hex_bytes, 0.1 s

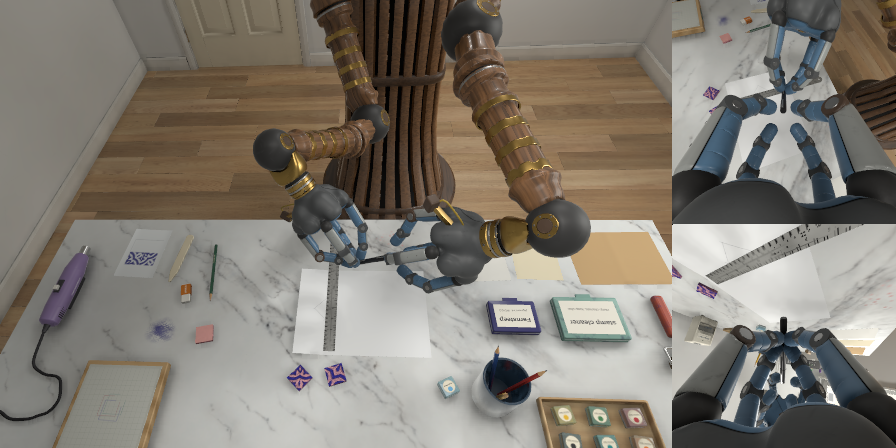R -4 730 460, 53 73 -44, 84 -37 39, 5, tips 0 -13 176, 12 1 177, 1 12 177, -13 -3 176. L 89 654 416, -69 66 30, -19 -56 81, 35, tips 0 27 179, 28 0 179, 0 -28 179, -28 0 179. Camera 852, -5 80 60, 100 6 0

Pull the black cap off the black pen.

800800800800800800FFF8008008008008008008008008008008008007FD7FC8657F07EB7F9DAF8007F47FA80080080080080080080D8007FC
